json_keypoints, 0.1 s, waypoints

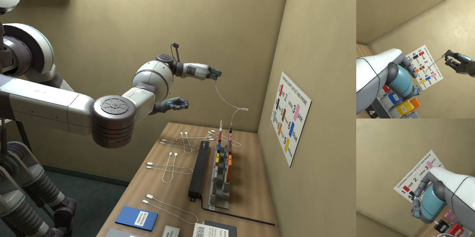R 887 138 492, 84 47 -27, 48 -87 0, 2, tips 24 41 133, 27 71 136, 9 56 79. L 738 215 296, 30 -94 16, -94 -32 -10, 14, tips 21 -34 153, 23 -82 155, 9 -54 93. Base. Camera 611 -797 718, 9 89 -44, 100 -10 2
{"right": {"points": [786.2, 82.1, 523.7, 881.9, 147.9, 491.5, 892.8, 128.3, 491.5], "thumb": [23.6, 40.9, 133.4], "index": [26.9, 71.3, 136.1], "middle": [8.8, 56.1, 78.5]}, "left": {"points": [701.5, 328.2, 277.2, 721.8, 210.0, 294.3, 753.5, 220.7, 297.8], "thumb": [20.7, -34.2, 152.8], "index": [23.3, -82.5, 154.7], "middle": [8.6, -54.0, 92.6]}, "base": [0.0, 0.0, 0.000]}

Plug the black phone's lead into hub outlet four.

{"right": {"points": [719.6, 106.9, 459.7, 821.5, 162.2, 427.0, 829.5, 143.8, 427.1], "thumb": [25.0, 49.8, 129.4], "index": [28.0, 63.7, 132.2], "middle": [8.8, 56.2, 78.5]}, "left": {"points": [707.7, 304.1, 236.8, 725.2, 207.6, 308.0, 757.3, 218.4, 306.6], "thumb": [20.7, -34.0, 152.7], "index": [23.0, -82.2, 154.6], "middle": [8.6, -54.0, 92.8]}, "base": [0.0, 0.2, 0.001]}
